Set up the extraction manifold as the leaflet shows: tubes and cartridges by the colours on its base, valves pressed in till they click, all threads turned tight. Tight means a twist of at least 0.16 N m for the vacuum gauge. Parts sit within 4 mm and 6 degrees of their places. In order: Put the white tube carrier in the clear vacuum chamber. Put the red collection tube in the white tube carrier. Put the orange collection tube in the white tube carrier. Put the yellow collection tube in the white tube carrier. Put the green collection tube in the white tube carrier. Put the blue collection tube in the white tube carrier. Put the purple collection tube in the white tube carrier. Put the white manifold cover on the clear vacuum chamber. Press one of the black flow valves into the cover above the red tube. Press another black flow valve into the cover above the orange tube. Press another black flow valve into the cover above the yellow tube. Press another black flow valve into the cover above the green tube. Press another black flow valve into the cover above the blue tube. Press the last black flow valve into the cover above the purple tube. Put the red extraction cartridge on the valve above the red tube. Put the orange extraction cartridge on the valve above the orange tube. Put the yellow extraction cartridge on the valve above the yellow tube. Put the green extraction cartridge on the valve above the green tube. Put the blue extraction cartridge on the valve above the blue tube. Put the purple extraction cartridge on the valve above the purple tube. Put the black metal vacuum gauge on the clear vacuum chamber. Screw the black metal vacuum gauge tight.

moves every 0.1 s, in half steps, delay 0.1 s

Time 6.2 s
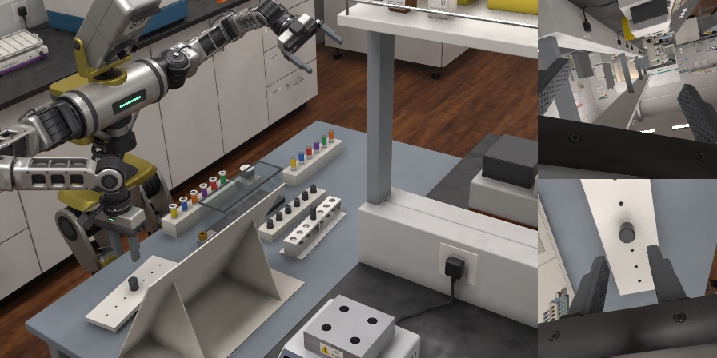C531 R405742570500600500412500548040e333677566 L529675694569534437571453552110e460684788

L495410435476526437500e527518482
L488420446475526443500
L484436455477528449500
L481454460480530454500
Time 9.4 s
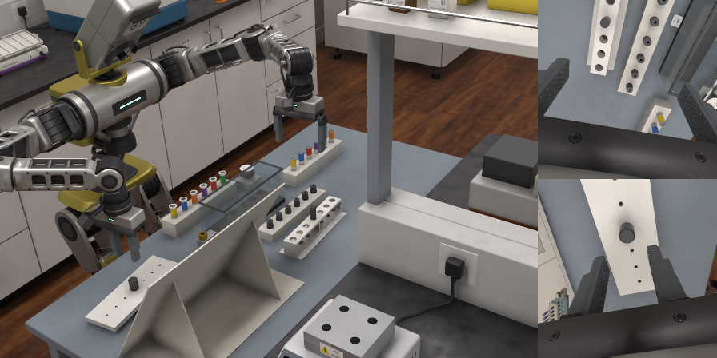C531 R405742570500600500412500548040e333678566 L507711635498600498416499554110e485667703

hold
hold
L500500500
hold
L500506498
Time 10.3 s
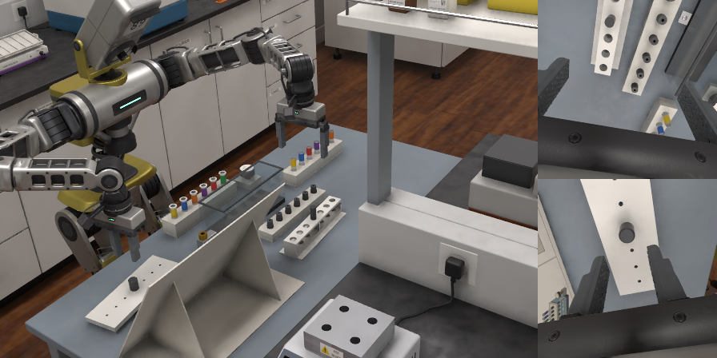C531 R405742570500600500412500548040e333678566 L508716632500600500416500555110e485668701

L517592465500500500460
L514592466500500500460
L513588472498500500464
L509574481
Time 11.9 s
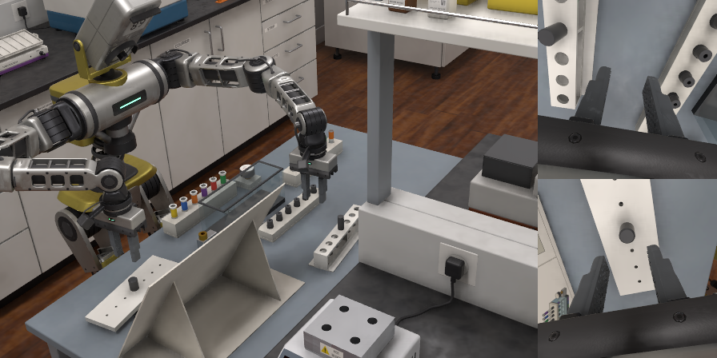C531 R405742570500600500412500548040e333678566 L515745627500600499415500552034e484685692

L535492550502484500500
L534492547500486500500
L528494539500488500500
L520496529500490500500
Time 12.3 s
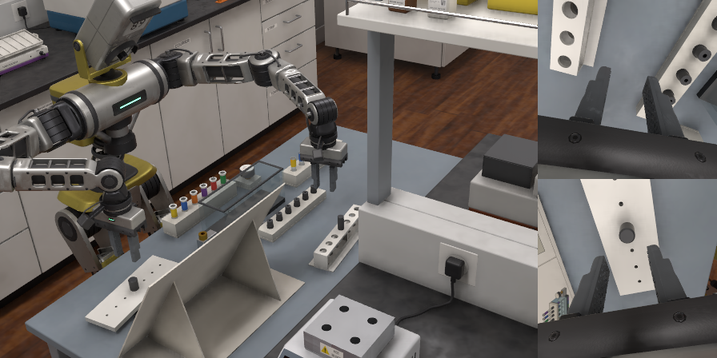C531 R405742570500600500412500548040e333678566 L523743638500600500409500541034e488684701

L511498515
hold
L500500500
hold
B501500499
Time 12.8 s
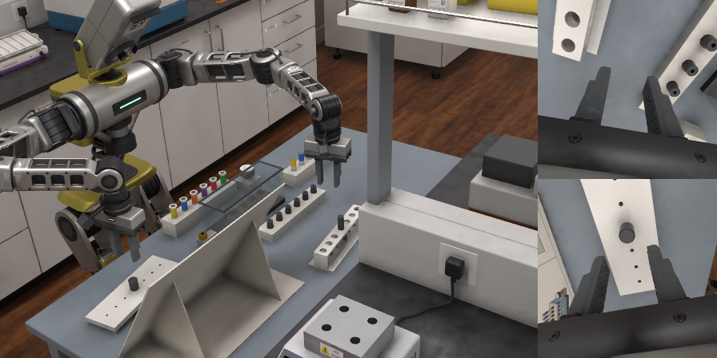C531 R405742570500600500412500548040e333678566 L524743640500600500408500539034e489684702

B509500490
B523500476
L501502494 B536499464
B539498462
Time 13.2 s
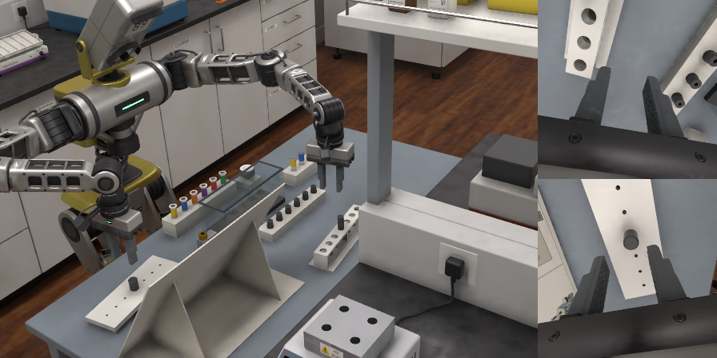C531 R404741565500600500415500552040e333678565 L526743629500600500410500543034e492684696

R499502498 B530499470
B514500486
R499496506 L498496508
hold
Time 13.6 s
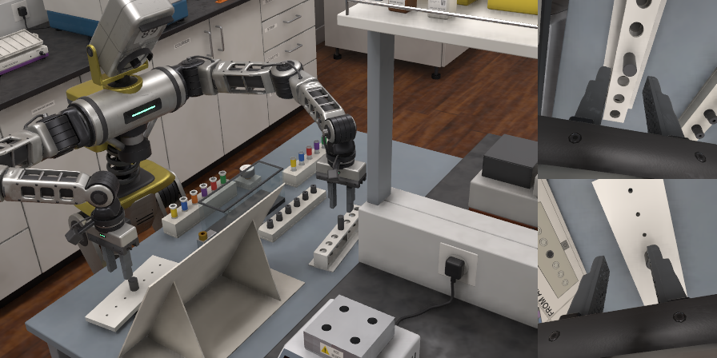C531 R403742556500600500419500558040e331678561 L530743611500600500413499550034e502684677

R502500500
hold
hold
L500500500
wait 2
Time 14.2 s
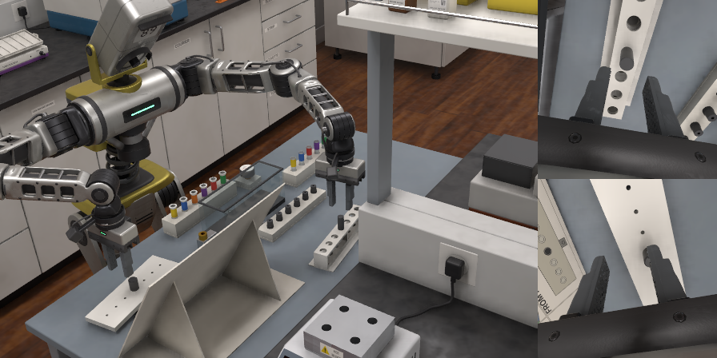C531 R403742557500600500418500558040e332678561 L530743612500600500413500549034e502683679

hold
L498504493
L496508489
L498510491
L499510496
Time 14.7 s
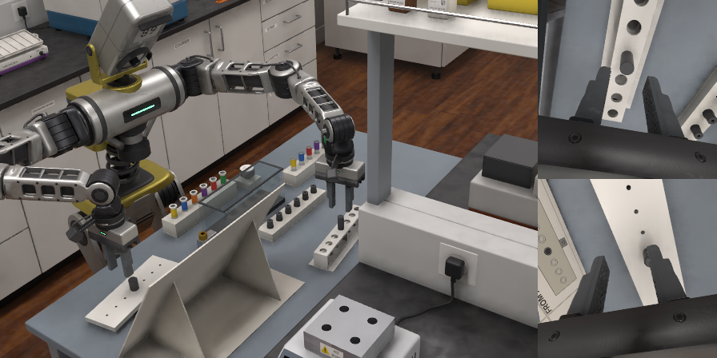C531 R403742557500600500418500558040e332678561 L529744611500600500413500549034e501684677

L500508500
hold
hold
hold
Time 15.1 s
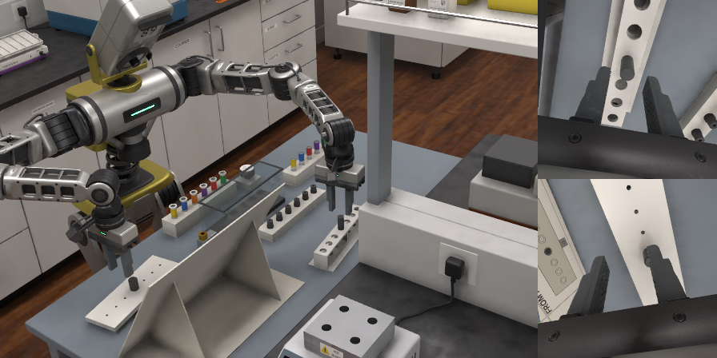C531 R403742557500600500418500558040e332678561 L529746611500600500413500549034e501685677

L500514500
L500530500
L501538502
L502534500
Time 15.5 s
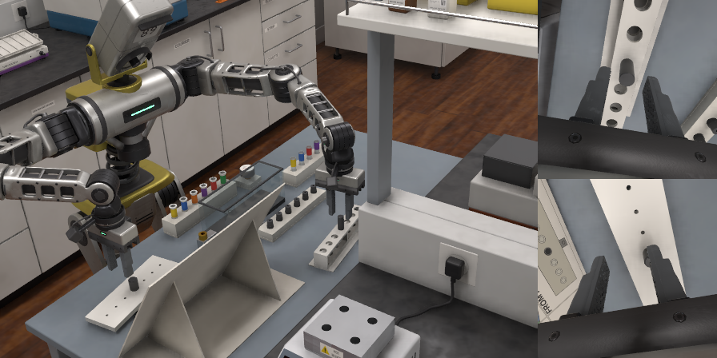C531 R403742557500600500418500558040e332678561 L529750611500600500413500549034e501686677

L500530500
L498524500
L500514500
hold
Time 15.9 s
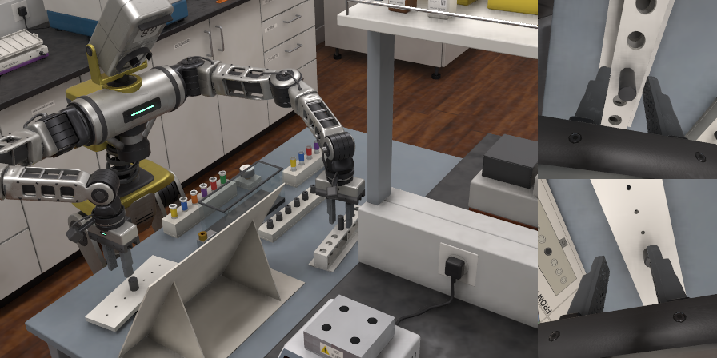C531 R403742557500600500418500558040e332678561 L529755611500600500413500549034e501690676

hold
L500500500500502500475
hold
L500500500500500500500
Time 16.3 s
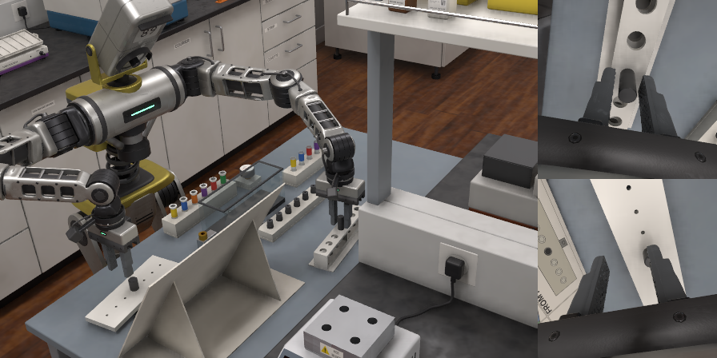C531 R403742557500600500418500558040e332678561 L529756611500600500413500550015e501690676

hold
L500498500
L500492500
L498482501
L483468510
L464458520500502500500
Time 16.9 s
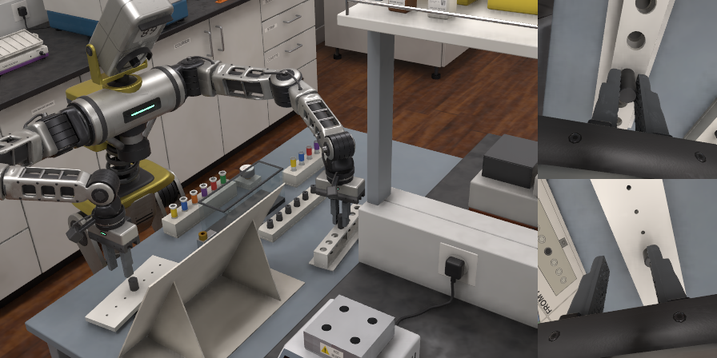C531 R403742557500600500418500558040e332678561 L529753611500600500413500550015e502688678

L443446532500504500500
L424440542500504500500
L417438546500504502500
L417436546501504502500
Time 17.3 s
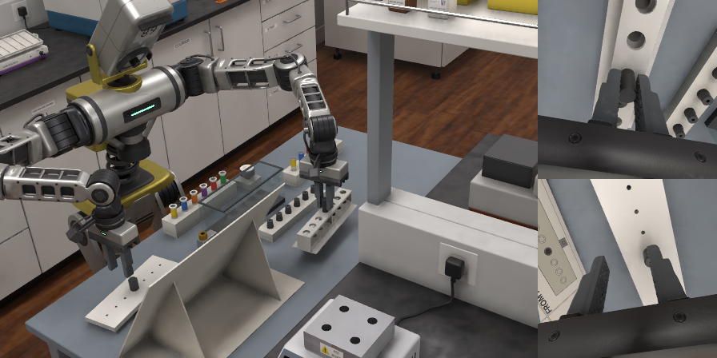C531 R403742557500600500418500558040e332678561 L518744617501600500414501552015e505681688

L417438546501506502500
L415440546e500464543
L417448548502504500500e497464538
L417454546502506500500e496470532
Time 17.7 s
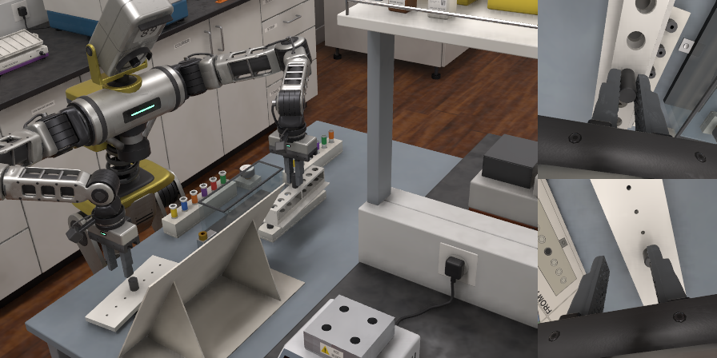C531 R403742557500600500418500558040e332678561 L500731627500600500416500555015e506674699

L417466546e496478526
L415476546500504502500e496482524
L415488546500506502500e496486518
L420496543e496488509
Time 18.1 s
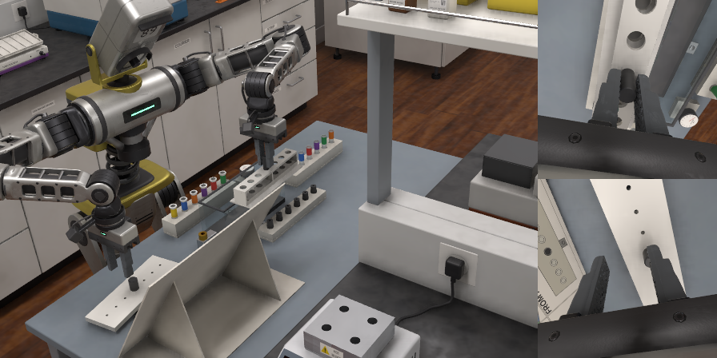C531 R403742557500600500418500558040e332678561 L482723637500600500418500557015e505669706

L434504536502504500500
L453508526
L474510512
L491510504
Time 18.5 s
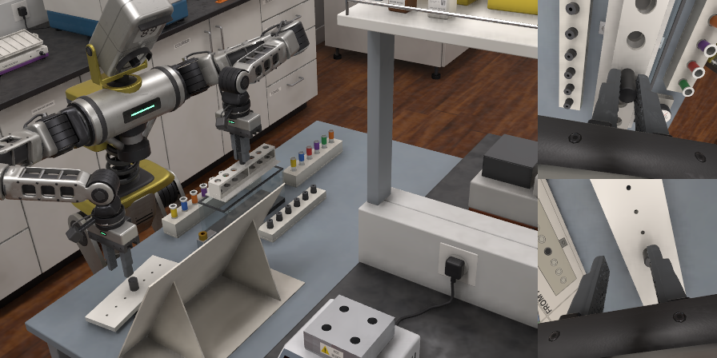C531 R403742557500600500418500558040e332678561 L468724645500600500420500560015e505667707

L498508500
hold
hold
hold
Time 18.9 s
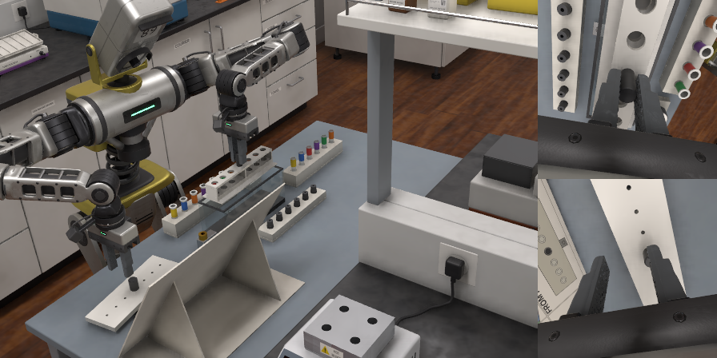C531 R403742557500600500418500558040e332678561 L467725645500600500420500560015e505667706

L502500500500502500500
L504504501
L502514500
L500526502
L500544500
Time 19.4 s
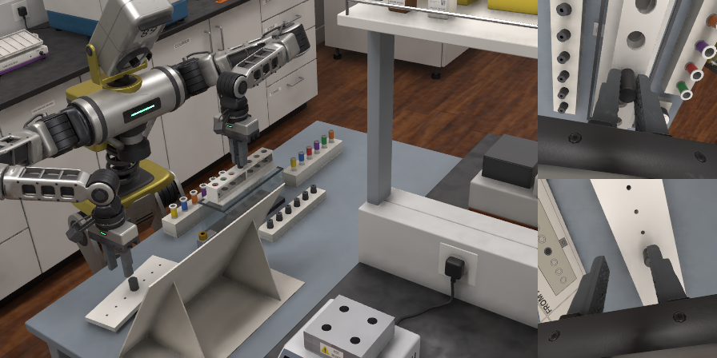C531 R403742557500600500418500558040e332678561 L467729645500600500420500560015e506669706

L500558500
L500568500
L500570500e507528489
L500566500e505524489
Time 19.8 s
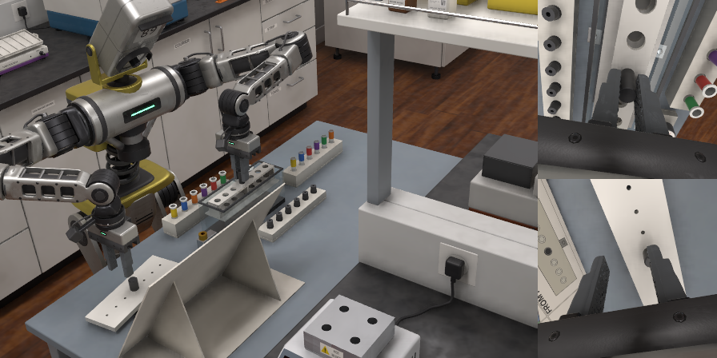C531 R403742557500600500418500558040e332678561 L467741645500600501420500560015e507674705

L500556502
L498540501
L498526500
hold
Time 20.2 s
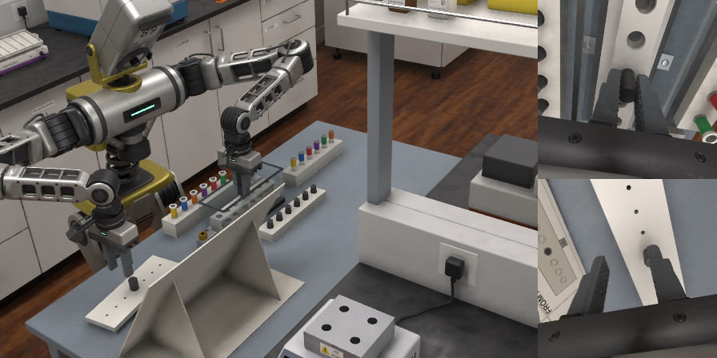C531 R403742557500600500418500558040e332678561 L467751646500600500420500560015e508679703

L500502500
hold
hold
L502502500500502500513
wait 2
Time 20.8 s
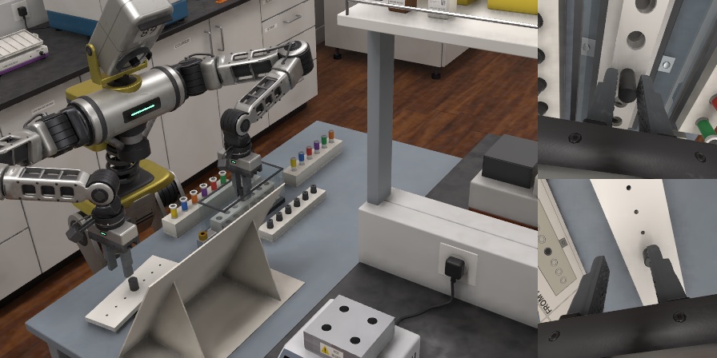C531 R403742557500600500418500558040e332678561 L467752646500600500421500561028e508680702

hold
L500490500
L500476500
L503456503
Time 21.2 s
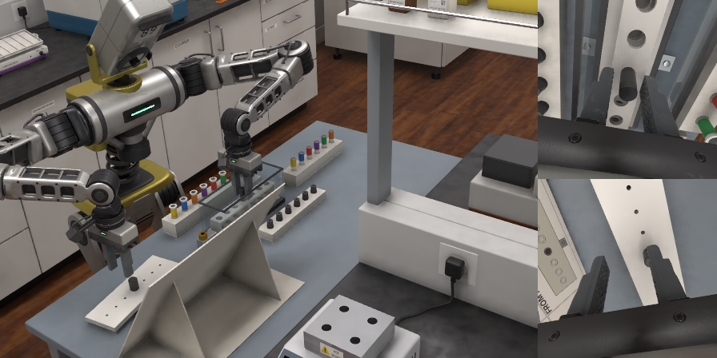C531 R403742557500600500418500558040e332678561 L467751645500600500421500561028e508680703

L511440507
L526438512
L547448519500502500500
L567464530500504500500
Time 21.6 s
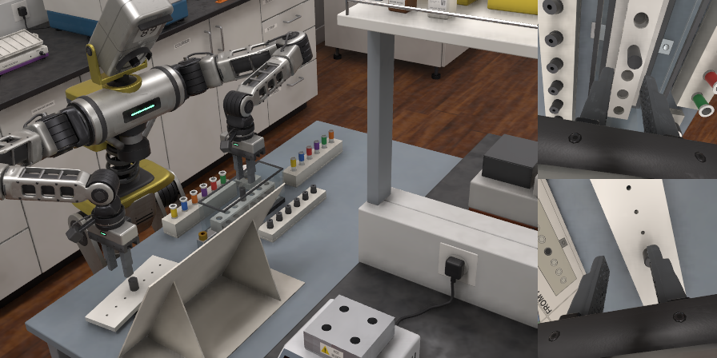C531 R403742557500600500418500558040e332678561 L473738648500600500421500562028e507675711

L585480541500504500500e495508583
L598494546500504500497e490514584
L604502547502506500500
L604504547502506500500
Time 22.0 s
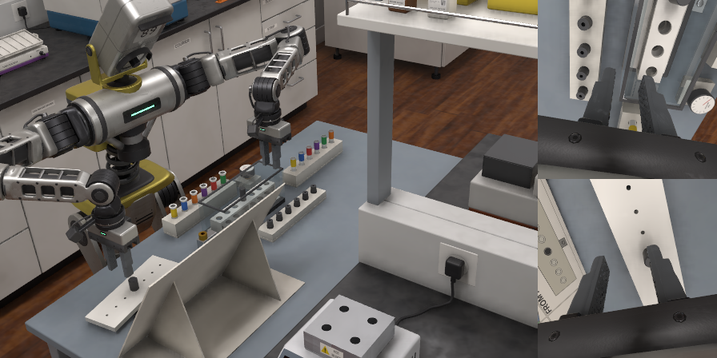C531 R403742557500600500418500558040e332678561 L490736656500600500423500564025e506677725

L603506549500506500500
L603510549500506498500
L602518547500506498500
L593522543500506498500
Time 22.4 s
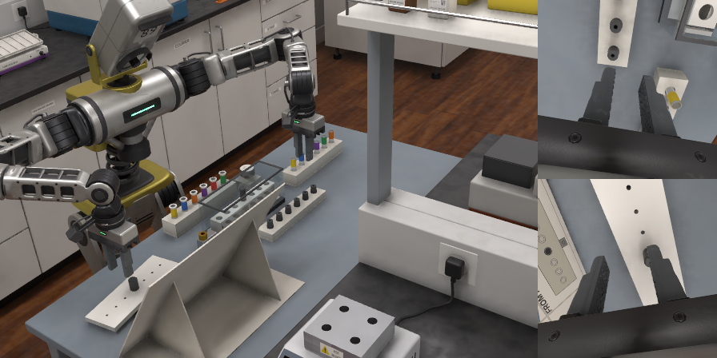C531 R403742557500600500418500558040e332678561 L515738668499600500426500568025e503683739

L576524535e494506515
L554522525500502498500
L536516515500502498500
L519510509
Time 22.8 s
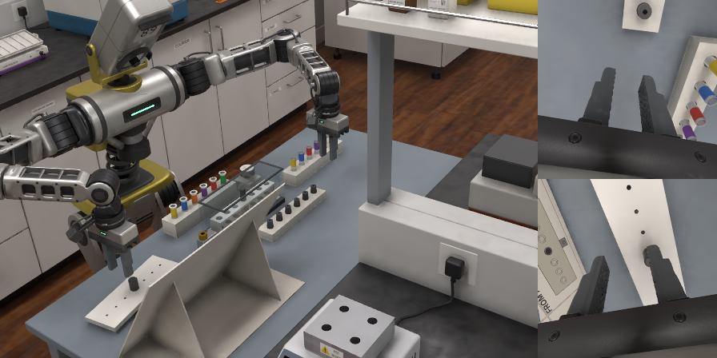C531 R403742557500600500418500558040e332678561 L527742674500600500428500569025e502684741

hold
L500500500
hold
L500500500
B495500503
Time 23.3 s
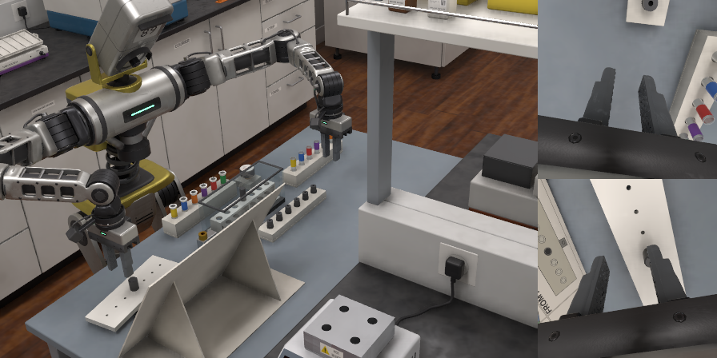C531 R403742557500600500418500558040e332678561 L528743674500600500428500569025e502684741

B483500513
B468499525
L497498505 B457499533
R499498504 B454499534
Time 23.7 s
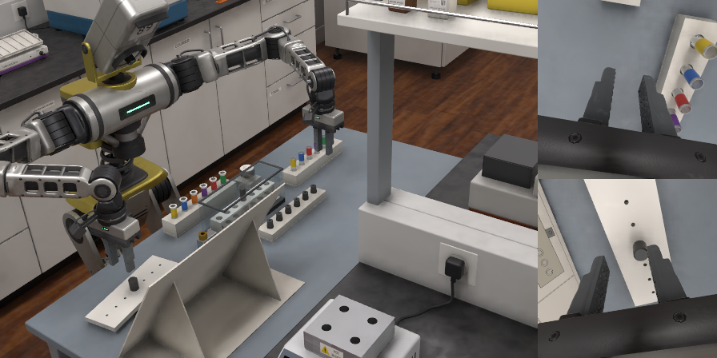C531 R403742564500600500416500554040e331678564 L522743687500600500425500566025e495684750

B462499528
B478499517
R501502494 L503502495
hold
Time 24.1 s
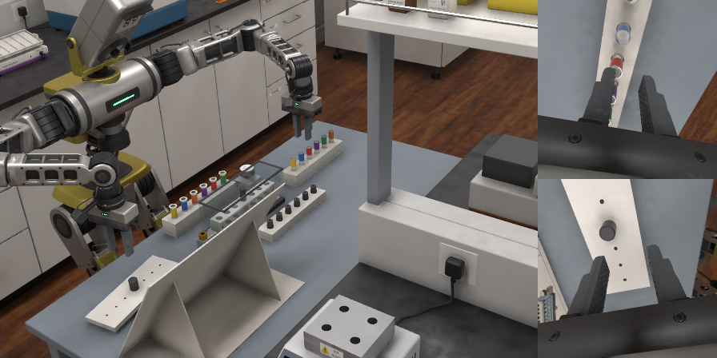C531 R400741575500600500412500548040e329678570 L510743707500600500420500560025e476685769

hold
hold
hold
hold
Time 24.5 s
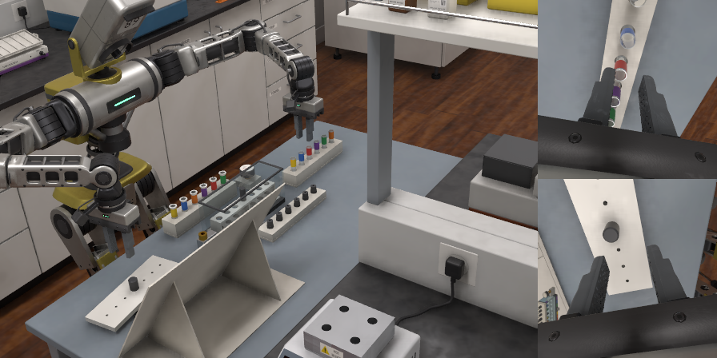C531 R401742574500600500412500548040e329678570 L511743705500600500420500560025e477685769

L512508503
L519514507
L515518506
L505516503
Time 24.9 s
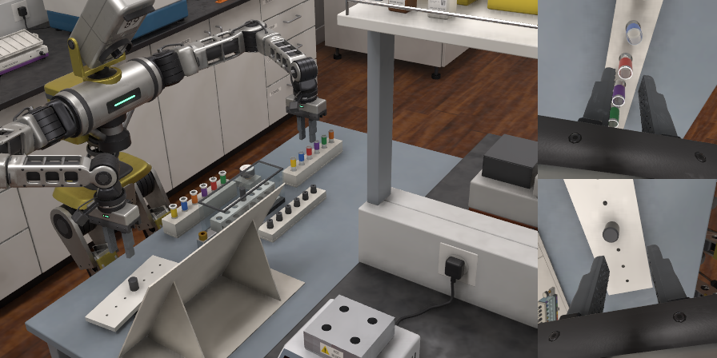C531 R401742574500600500412500548040e329678570 L514745706500600500420500560025e477685768

L500510500
hold
hold
hold
L502512500
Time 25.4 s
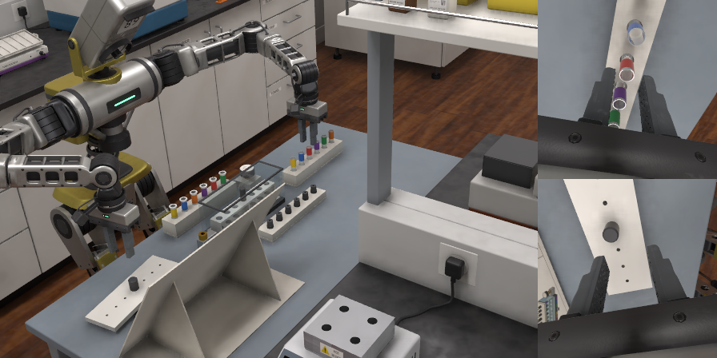C531 R401742574500600500412500548040e329678570 L514747706500600500420500560025e477685768

L502524500
L500532500
L500530500
L500526502
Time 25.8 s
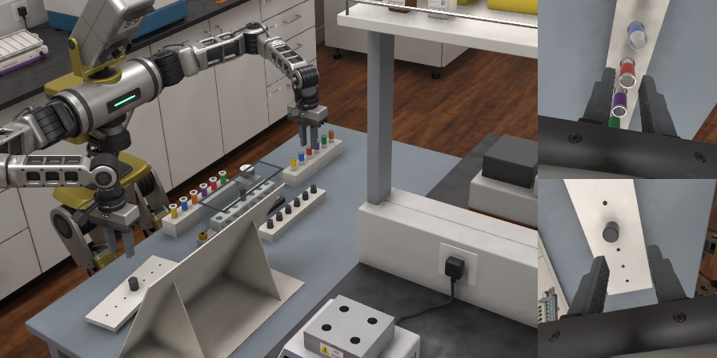C531 R401742574500600500412500548040e329678570 L514751706500600500420500560025e478686768

L500520500
L500510500
hold
L500500500
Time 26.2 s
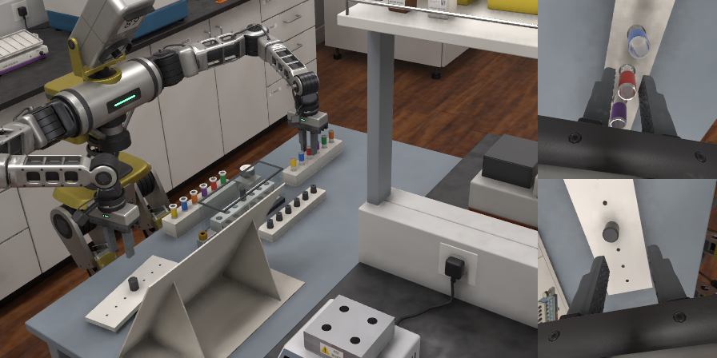C531 R401742574500600500412500548040e329678570 L514755706500600500420500560025e478687767

L500500500500500500486
hold
hold
hold
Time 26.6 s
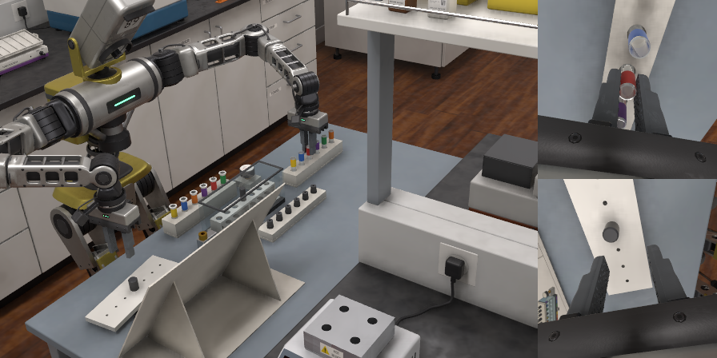C531 R401742574500600500412500548040e329678570 L514755706500600500420500560015e478687767

L500492500500500500495
L500476500
L500452500
L500430500
L494416490
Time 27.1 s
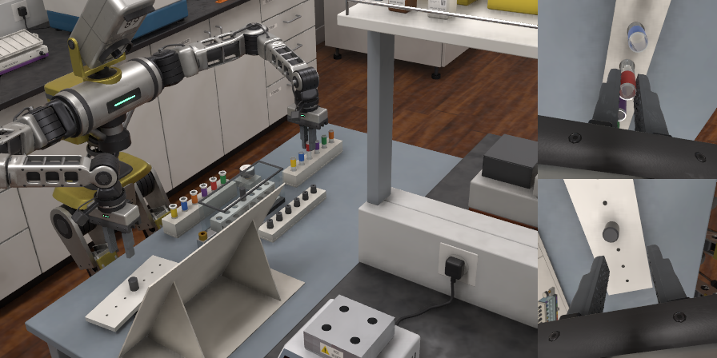C531 R401742574500600500412500548040e329678570 L514750706500600500420500560015e477686768

L481412477
L467418457e510470476
L453432437e515466462
L443448427500500502500e517466455
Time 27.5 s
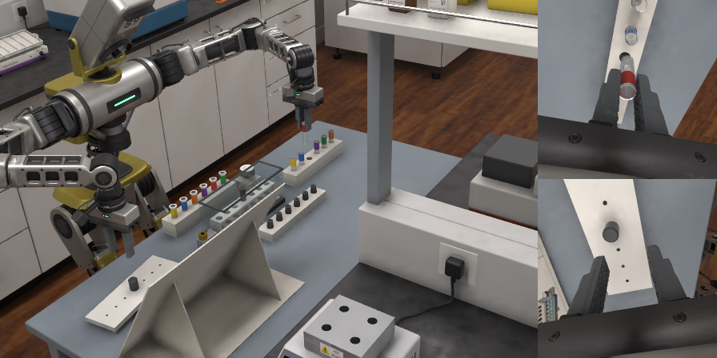C531 R401742574500600500412500548040e329678570 L510732702500600500420500560015e478682766

L440462424e515468452
L440476422
L440490422
L442502423
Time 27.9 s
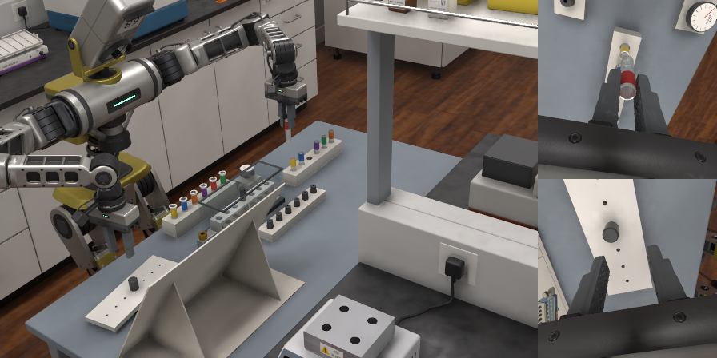C531 R401742574500600500412500548040e329678570 L498723686500600500420500560015e482675755

L442514424
L448526434
L459536447
L475546467
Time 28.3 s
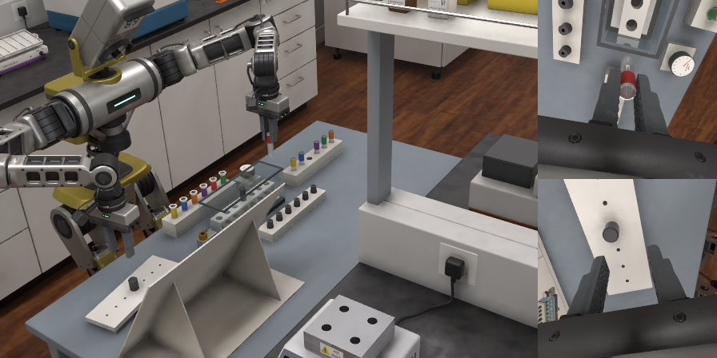C531 R401742574500600500412500548040e329678570 L486726670500600500420499560015e485673742

L489552487
L499550498e503512495
L500540500
L500524500
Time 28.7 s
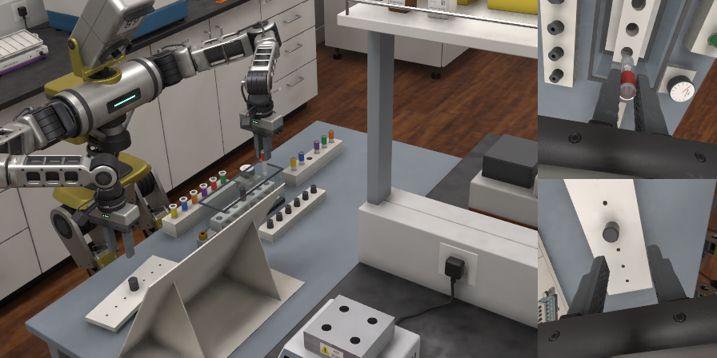C531 R401742574500600500412500548040e329678570 L482736665499600500420499560015e486676737

hold
hold
hold
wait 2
L502500499
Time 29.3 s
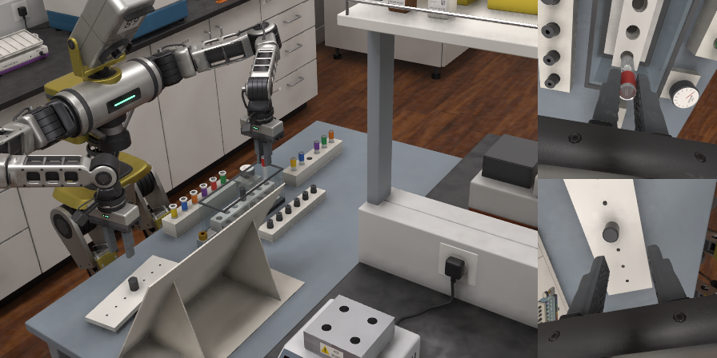C531 R401742574500600500412500548040e329678570 L482739665499600500420500560015e486677737

hold
hold
hold
L500502502
L500504502
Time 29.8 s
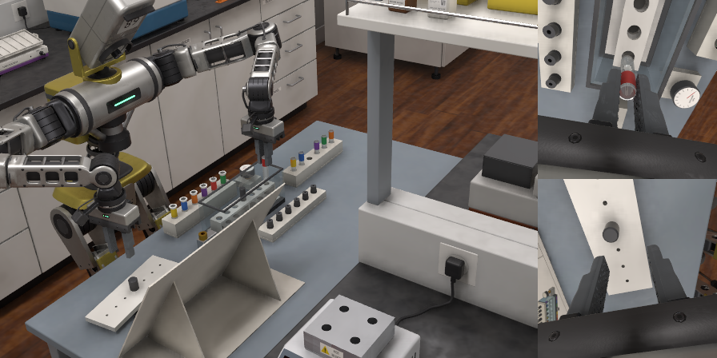C531 R401742574500600500412500548040e329678570 L483739665499600500420500560015e486677737

L500512502
L500520502
L500532500
L500540500
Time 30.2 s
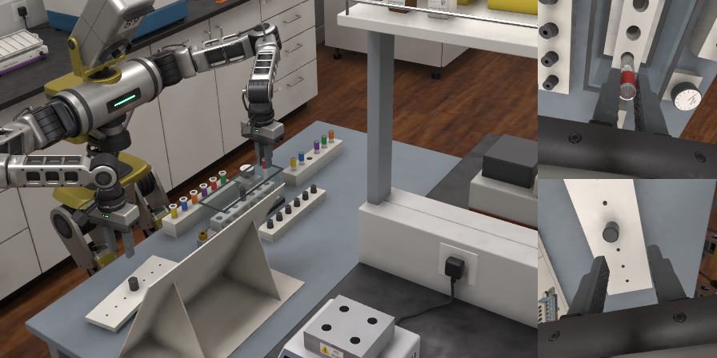C531 R401742574500600500412500548040e329678570 L482742666499600500420500560015e487678737

L500542500
L500536500
L500526500
L500516500
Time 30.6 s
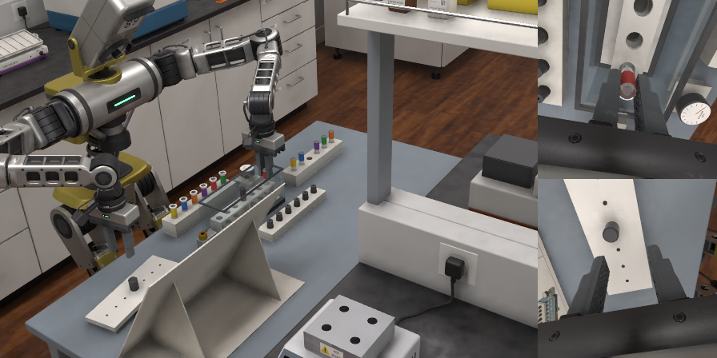C531 R401742574500600500412500548040e329678570 L482750666499600500420500560015e487681736

L500508500
hold
L500502500
hold
L500502500500500500511
